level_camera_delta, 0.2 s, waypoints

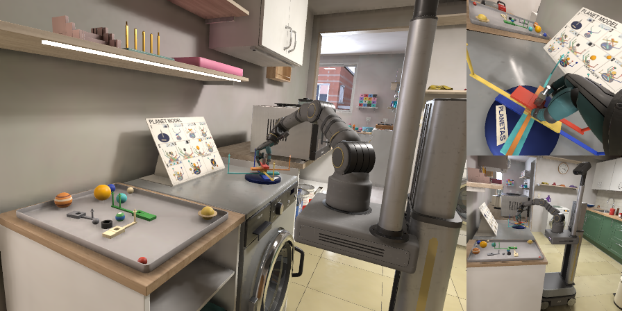R 155 272 1290, 6 94 -34, -99 2 -14, 14, tips 13 20 104, 13 57 105, 6 38 52. Base. Camera 348, 1 18 98, 100 -5 0

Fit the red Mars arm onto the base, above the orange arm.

R500508500500500500501t500500500i500502500m500500500 B501500500
